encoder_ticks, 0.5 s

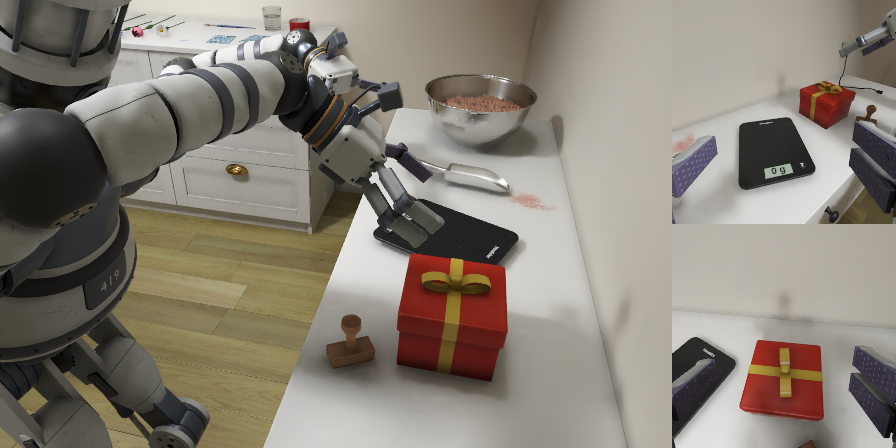R joints 153 3 78 87 79 68 80, 531 86 227, 77 15 -62, 19 -98 -1, 120. L joints 120 118 101 113 -36 -51 131, 371 414 201, 79 -54 -29, -56 -83 2, 120. Torso joints 371. Camera 595 -480 569, -26 79 -55, 95 31 0
3793,2081,2930,3039,2949,2820,2961,120,3418,3387,3195,3335,1641,1470,3535,120,371

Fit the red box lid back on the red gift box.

done
